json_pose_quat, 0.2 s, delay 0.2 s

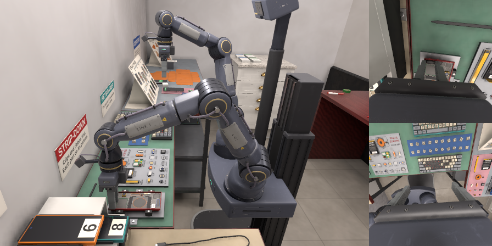R 395 -206 325, 0 0 -100, 0 -100 0, 110. L 538 325 38, 0 13 -99, -1 -99 -13, 24. Base. Camera 355 907 604, -5 -90 -44, -100 4 3
{"right": {"position": [0.395, -0.206, 0.325], "rotation": [0.000, -1.000, 0.001, 0.001], "gripper": 0.110}, "left": {"position": [0.538, 0.325, 0.038], "rotation": [0.067, -0.998, 0.003, -0.001], "gripper": 0.024}, "base": [0.000, 0.000, 0.000]}

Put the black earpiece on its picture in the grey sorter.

{"right": {"rotation": [0.000, -1.000, 0.001, 0.000]}, "left": {"position": [0.538, 0.328, 0.038], "rotation": [0.049, -0.999, 0.004, -0.001]}}
